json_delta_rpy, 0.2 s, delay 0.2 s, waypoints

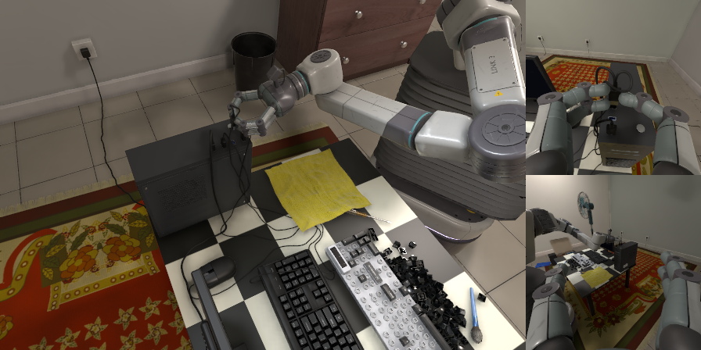R 651 -38 489, -28 96 -7, 96 28 3, 126, tips 0 -75 146, 12 74 147, -12 74 147. L 491 659 326, 46 85 -27, 88 -47 0, 10, tips 0 15 130, 12 -12 131, -12 -11 131. Camera 170 1085 839, 29 -53 -80, -84 -54 5

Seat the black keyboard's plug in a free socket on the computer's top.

{"right": {"position": {"x": 0.1, "y": -0.5, "z": -0.6}, "rotation": {"roll": 0.0, "pitch": -0.1, "yaw": 0.0}}, "left": {"position": {"x": 0.8, "y": 2.6, "z": -34.0}, "rotation": {"roll": -0.8, "pitch": 0.0, "yaw": -0.5}, "grip": 0.00, "thumb": {"thumb_x": 0.0, "thumb_y": -8.1, "thumb_z": -4.2}, "index": {"index_x": 0.0, "index_y": 6.0, "index_z": -3.0}, "middle": {"middle_x": 0.0, "middle_y": 6.8, "middle_z": -3.3}}}
